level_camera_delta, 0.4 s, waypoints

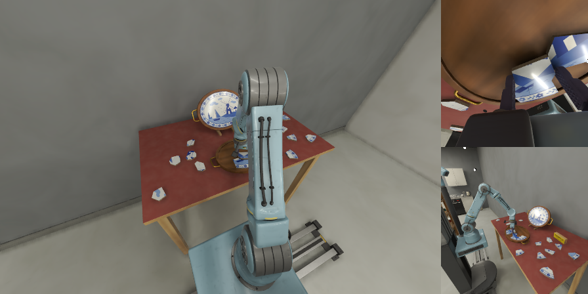R 99 583 551, 0 100 0, 99 0 -15, 62. Base. Camera 626, 0 69 72, 100 0 0

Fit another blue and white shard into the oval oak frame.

R501505497500500500498
